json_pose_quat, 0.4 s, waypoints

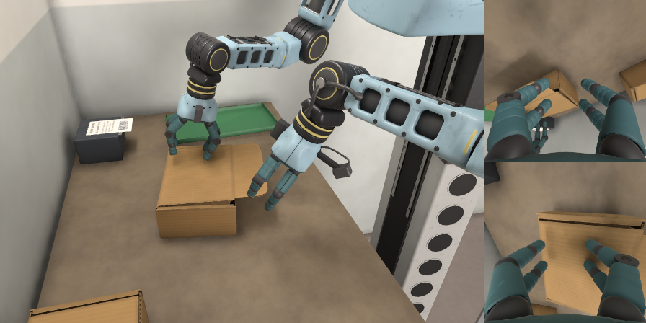R 453 -48 107, 24 0 -97, -97 -1 -24, 57, tips 18 -37 131, 19 37 131, -19 38 132, -19 -37 131. L 306 170 147, 42 -12 -90, 50 85 13, 44, tips 19 30 131, 19 -29 131, -19 -29 131, -19 30 131. Base. Camera 394 693 554, -7 -83 -55, -100 8 -1
{"right": {"position": [0.453, -0.048, 0.107], "rotation": [0.085, -0.706, 0.698, -0.084], "gripper": 0.057, "thumb": [0.018, -0.037, 0.131], "index": [0.019, 0.037, 0.131], "middle": [-0.019, 0.038, 0.132], "ring": [-0.019, -0.037, 0.131]}, "left": {"position": [0.306, 0.170, 0.147], "rotation": [0.225, 0.270, 0.936, 0.002], "gripper": 0.044, "thumb": [0.019, 0.030, 0.131], "index": [0.019, -0.029, 0.131], "middle": [-0.019, -0.029, 0.131], "ring": [-0.019, 0.030, 0.131]}, "base": [0.000, 0.000, 0.000]}

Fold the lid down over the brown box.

{"right": {"position": [0.452, -0.049, 0.104], "rotation": [0.086, -0.707, 0.696, -0.086], "thumb": [0.019, -0.036, 0.131], "middle": [-0.019, 0.039, 0.131], "ring": [-0.019, -0.036, 0.131]}, "left": {"position": [0.280, 0.115, 0.145], "rotation": [0.086, 0.485, 0.869, 0.042], "gripper": 0.057, "thumb": [0.019, 0.037, 0.131], "index": [0.019, -0.038, 0.131], "middle": [-0.019, -0.038, 0.131], "ring": [-0.019, 0.038, 0.131]}, "base": [0.000, 0.000, -0.001]}
